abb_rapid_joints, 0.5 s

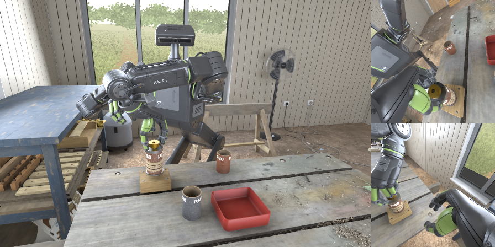R joints 72 12 -53 126 -136 110 -78, 403 56 190, 7 51 -86, 99 -13 0, 34, tips 15 22 124, 24 72 125, 6 71 125, -10 40 66, -22 39 60. L joints 118 25 -125 67 138 -115 -152, 461 230 156, -1 0 -100, 99 -10 -1, 46, tips 15 -16 124, 23 -77 125, 6 -77 125, -10 -40 66, -22 -39 60. Torso joints 220. Base. Camera 943 647 441, -80 -50 -33, -53 84 2
T_ROB_R: MoveAbsJ [72.1,12.1,-52.9,126.0,-135.7,109.7,-77.5], vmax, fine, tool0;
T_ROB_R: g_MoveTo 34.3;
T_ROB_R: Set_thumb [15.0,21.9,124.5];
T_ROB_R: Set_index [23.7,71.5,125.3];
T_ROB_R: Set_middle [6.0,71.0,125.4];
T_ROB_R: Set_ring [-10.0,39.7,66.4];
T_ROB_R: Set_little [-21.6,38.7,59.8];
T_ROB_L: MoveAbsJ [117.6,25.4,-124.6,66.7,138.4,-115.2,-151.9], vmax, fine, tool0;
T_ROB_L: g_MoveTo 45.9;
T_ROB_L: Set_thumb [14.8,-16.3,124.3];
T_ROB_L: Set_index [23.4,-77.3,125.4];
T_ROB_L: Set_middle [5.9,-77.1,124.9];
T_ROB_L: Set_ring [-9.5,-40.3,65.6];
T_ROB_L: Set_little [-21.7,-38.8,59.5];
Set_torso [220.4];
Set_base [0.0,0.0,0.0];

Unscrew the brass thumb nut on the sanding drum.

T_ROB_R: g_MoveTo 34.7;
T_ROB_R: Set_thumb [15.1,21.6,124.5];
T_ROB_R: Set_index [23.8,71.0,125.4];
T_ROB_R: Set_middle [6.0,71.1,125.5];
T_ROB_R: Set_ring [-10.3,40.2,66.1];
T_ROB_R: Set_little [-21.4,38.6,59.7];
T_ROB_L: MoveAbsJ [117.4,25.3,-124.5,66.3,138.2,-115.3,-152.1], vmax, fine, tool0;
T_ROB_L: g_MoveTo 28.5;
T_ROB_L: Set_thumb [15.0,-25.3,124.3];
T_ROB_L: Set_index [23.4,-66.8,125.4];
T_ROB_L: Set_middle [5.8,-68.8,124.9];
T_ROB_L: Set_ring [-9.5,-40.3,65.7];
T_ROB_L: Set_little [-21.5,-38.8,58.9];
Set_base [-0.2,0.0,0.0];
